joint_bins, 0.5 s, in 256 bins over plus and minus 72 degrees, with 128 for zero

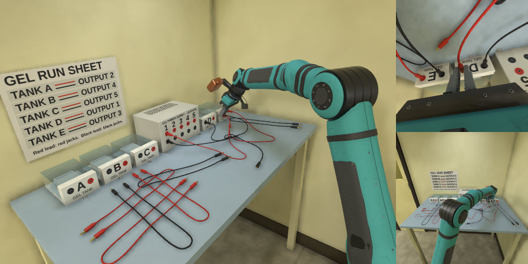R joints 46 20 81 24 53 -44, 740 -594 81, 54 -10 -83, 19 98 1, 11. Camera 259 506 505, 46 -80 -40, -88 -47 -7

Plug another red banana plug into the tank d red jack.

128 128 129 130 126 127 14
